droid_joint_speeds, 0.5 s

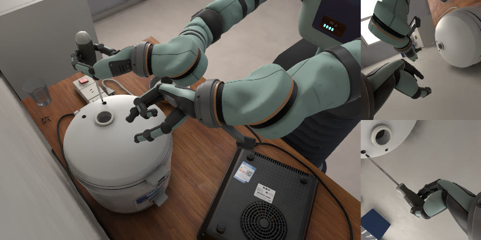R joints 75 21 -28 66 1 -111 10, 689 -270 411, 7 -100 -6, 100 7 -4, 23, tips 13 20 104, 20 57 105, 5 56 105. L joints 127 24 -138 48 38 37 18, 724 -46 427, 85 -25 -47, 28 96 0, 15, tips 13 -20 104, 13 -59 105, 5 -37 62. Torso joints 242. Camera 834 185 778, -39 -45 -80, -76 65 1

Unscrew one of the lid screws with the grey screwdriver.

[-0.03, -0.01, 0.00, 0.02, -0.01, -0.01, 0.02, 0.89, 0.000, 0.000, 0.000, 0.000, 0.000, 0.000, 0.000, 0.000, 0.000, 0.00, 0.00, 0.00, 0.00, 0.00, 0.00, 0.00, 0.81, 0.000, 0.000, 0.000, 0.000, 0.000, 0.000, 0.000, 0.000, 0.000, 0.000]
